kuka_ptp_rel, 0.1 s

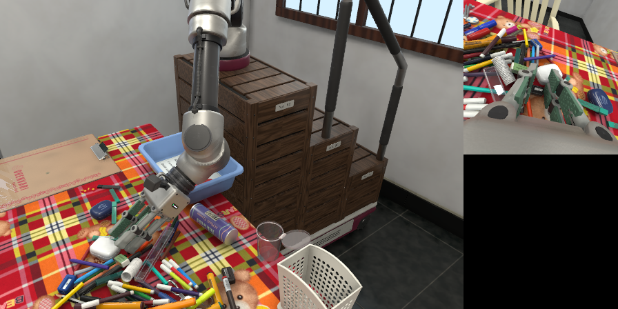R joints -54 66 68 97 -42 120, 838 456 38, 82 -1 -57, -1 -100 0, 24. Camera 974 1056 612, -46 -70 -54, -84 55 0

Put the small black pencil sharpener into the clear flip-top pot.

PTP_REL {A1 -0.01, A2 -0.05, A3 0.10, A4 -0.15, A5 0.02, A6 0.23}
GRIP(19.5)
